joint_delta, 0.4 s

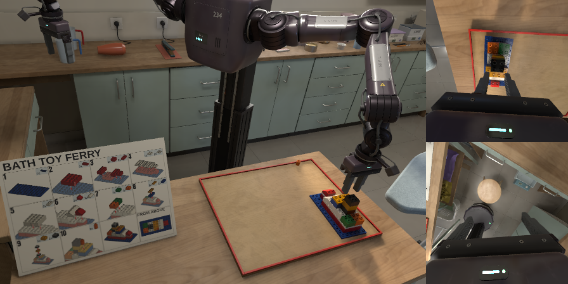R joints -34 140 25 90 -68 40 124, 513 -368 362, 0 0 -100, 0 -100 0, 110. L joints 57 114 -91 92 -58 12 -54, 196 648 141, 0 0 -100, 82 -58 0, 34. Torso joints 850. Base. Camera 1053 685 779, -68 -46 -57, -60 79 8

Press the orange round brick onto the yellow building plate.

R499502501499500501500500 L506606383695611420567494 B500500500
